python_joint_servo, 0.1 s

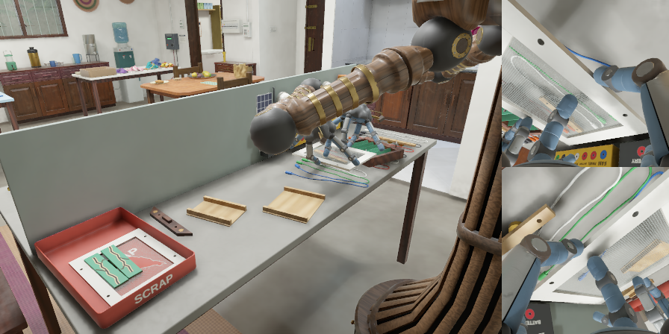R joints 56 69 -104 128 74 -68 -21, 490 -50 913, -3 43 -90, -6 90 43, 13, tips 0 -17 179, 146 0 158, 0 16 179, -146 0 158. L joints 66 68 -104 134 71 -78 -17, 476 144 915, 2 -31 -95, -7 95 -31, 36, tips 0 27 178, 146 0 157, 0 -28 178, -145 0 159. Torso joints 361. Base. Camera -245 1143 1397, 69 -61 -39, -67 -74 -3
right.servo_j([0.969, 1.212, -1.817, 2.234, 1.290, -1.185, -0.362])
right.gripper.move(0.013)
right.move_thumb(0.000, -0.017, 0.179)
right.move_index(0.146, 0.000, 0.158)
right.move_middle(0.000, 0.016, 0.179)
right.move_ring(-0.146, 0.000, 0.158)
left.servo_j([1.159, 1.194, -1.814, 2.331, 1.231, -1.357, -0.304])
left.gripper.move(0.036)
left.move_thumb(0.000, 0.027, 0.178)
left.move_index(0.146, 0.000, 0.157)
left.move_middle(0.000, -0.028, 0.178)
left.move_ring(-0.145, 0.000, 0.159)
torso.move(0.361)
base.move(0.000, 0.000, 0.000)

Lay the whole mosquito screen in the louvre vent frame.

right.servo_j([1.086, 1.222, -1.837, 2.260, 1.313, -1.176, -0.411])
right.gripper.move(0.000)
right.move_thumb(0.000, -0.011, 0.176)
right.move_middle(-0.001, 0.016, 0.179)
right.move_ring(-0.145, 0.000, 0.158)
left.servo_j([1.043, 1.166, -1.788, 2.300, 1.214, -1.361, -0.271])
left.gripper.move(0.021)
left.move_thumb(0.000, 0.021, 0.175)
left.move_index(0.145, 0.000, 0.158)
left.move_ring(-0.146, 0.000, 0.158)
